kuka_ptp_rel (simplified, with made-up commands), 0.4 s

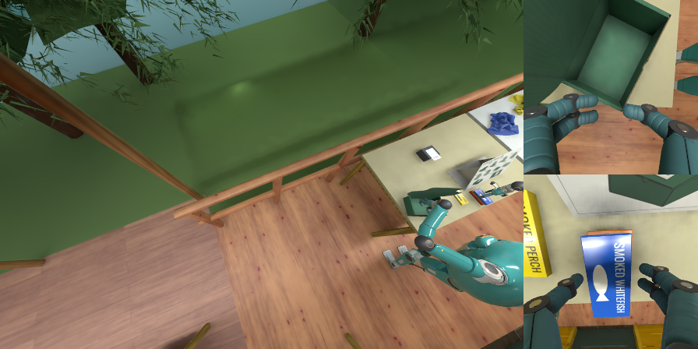R joints 112 100 -121 107 -80 59 -72, 397 -462 54, -1 1 -100, 6 -100 -1, 78, tips 0 -48 146, 12 48 147, -12 47 146. L joints 88 68 -57 109 -81 82 -117, 472 150 171, 3 -27 -96, -100 -5 -2, 30, tips 0 24 129, 12 -23 130, -12 -23 130. Torso joints 446. Base. Camera 569 1366 1616, 38 -6 -92, -31 -95 -7

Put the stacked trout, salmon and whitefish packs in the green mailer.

R: PTP_REL {A1 -5.09, A2 -3.68, A3 -0.93, A4 -1.93, A5 -0.85, A6 -6.23, A7 0.69}
R: GRIP(77.7)
R: SET_thumb({thumb_x 0.0, thumb_y -3.0, thumb_z 0.0})
R: SET_index({index_x 0.0, index_y 2.4, index_z 0.0})
R: SET_middle({middle_x 0.0, middle_y 2.7, middle_z 0.0})
L: PTP_REL {A1 0.89, A2 -8.93, A3 -4.49, A4 4.90, A5 -5.42, A6 1.96, A7 -0.89}
L: GRIP(26.5)
L: SET_thumb({thumb_x 0.0, thumb_y 0.9, thumb_z 0.7})
L: SET_index({index_x 0.0, index_y -0.2, index_z 1.6})
L: SET_middle({middle_x 0.0, middle_y 1.5, middle_z 0.5})
